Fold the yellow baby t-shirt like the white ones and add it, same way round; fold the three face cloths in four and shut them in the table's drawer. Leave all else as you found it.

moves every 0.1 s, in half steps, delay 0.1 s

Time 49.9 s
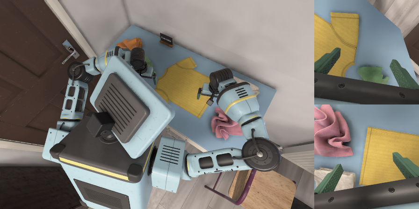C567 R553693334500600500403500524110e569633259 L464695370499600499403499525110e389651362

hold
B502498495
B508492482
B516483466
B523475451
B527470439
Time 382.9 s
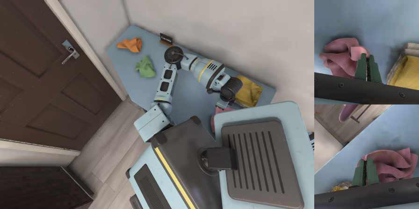C567 R607709294496600504412498452005e632669220 L572709331505600496561500579004e509658380

R501420488506476501500 L507420509495532494500
R503420490506478501500 L507420511495530494500
R505422492506490503500 L509422511496522496500
R507424493504502504500e495452486 L511424511496514496500e501472492
R510424495504506504500e491440485 L513426511496508496500e501472492
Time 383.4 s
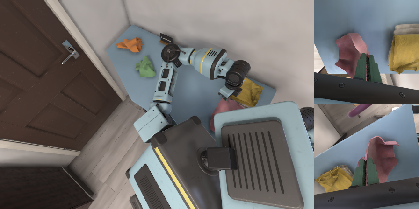C567 R608688291492599509421500438005e632660216 L574688334507599490578500562004e507652379

R508424495506508503500e491448487 L513426513496508496500e505472490
R508426497507508505500e491462491 L515426515496508496500e509476489
R512426497507508505500e487456489 L517424515494508497500e511476489
R512426495506508503500e485448487 L519428514494508497500e515474485
R510430495506508503500e485456489 L519432514495508494500
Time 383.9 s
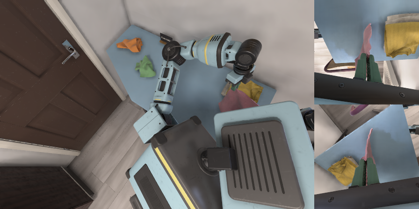C567 R611667290489598515417500444005e629646213 L578667337510598484583501556004e508645376

R506458497 L511458509
R504486500 L504486504
R502500502
R500502500500502500500
hold
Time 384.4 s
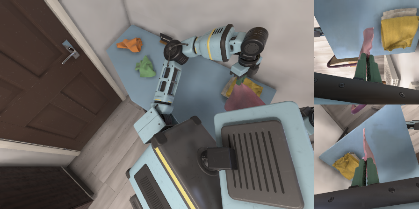C567 R612660290489598517416500446005e627640212 L580660339511598483584500554004e511641374

R500500500
hold
hold
hold
hold
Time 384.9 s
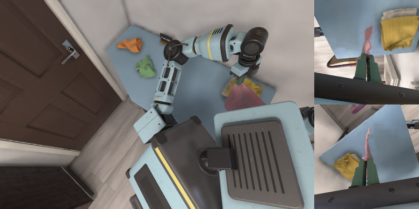C567 R612660290489598517415500447005e627640212 L580660339511598483584500554004e511641374

hold
hold
hold
hold
hold
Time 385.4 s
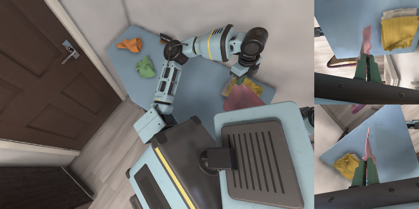C567 R612660290489598517415500447005e627640212 L580660339511598483584500554004e511641374

hold
hold
hold
hold
hold
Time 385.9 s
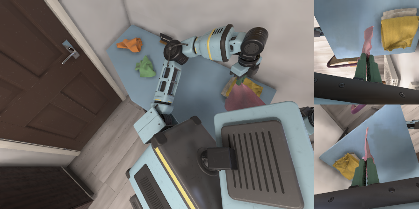C567 R612660290489598517415500447005e627640212 L580660339511598483584500554004e511641374

hold
hold
hold
hold
hold
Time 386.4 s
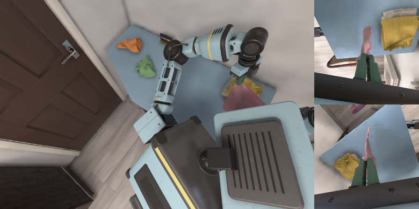C567 R612660290489598517415500447005e627640212 L580660339511598483584500554004e511641374

hold
hold
hold
hold
hold
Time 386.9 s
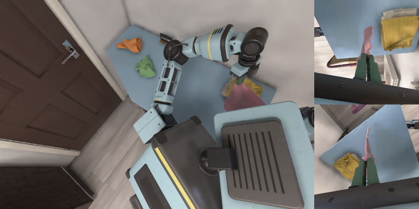C567 R612660290489598517415500447005e627640212 L580660339511598483584500554004e511641374

hold
hold
hold
hold
hold
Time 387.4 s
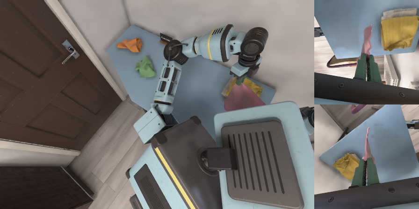C567 R612660290489598517415500447005e627640212 L580660339511598483584500554004e511641374

hold
hold
hold
hold
B498498508
B494494523
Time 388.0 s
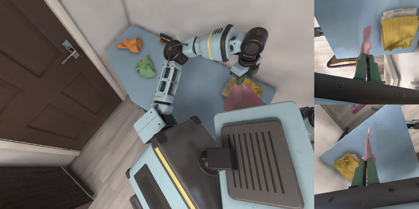C567 R612660290489598517415500447005e627640212 L580660339511598483584500554004e511641374

B489489540
B486484553
B483481562
B482480567
B483481567
